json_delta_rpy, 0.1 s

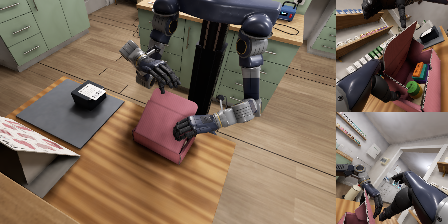R 453 -4 1131, 31 71 -64, 26 58 77, 96, tips 15 -12 123, 22 106 124, 4 106 125, -13 107 121, -28 104 102. L 511 93 971, 31 -43 -85, -50 69 -53, 58, tips 15 -11 125, 21 -84 125, 4 -83 125, -13 -84 121, -28 -86 109. Base. Camera 972 226 1609, -62 -28 -73, -44 90 4

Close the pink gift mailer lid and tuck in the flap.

{"right": {"position": {"x": -7.4, "y": 5.9, "z": -8.9}, "rotation": {"roll": 0.2, "pitch": -0.2, "yaw": 0.4}}, "left": {"position": {"x": 2.1, "y": 1.7, "z": 1.3}, "rotation": {"roll": 0.2, "pitch": 0.0, "yaw": -0.2}, "grip": 0.57}}
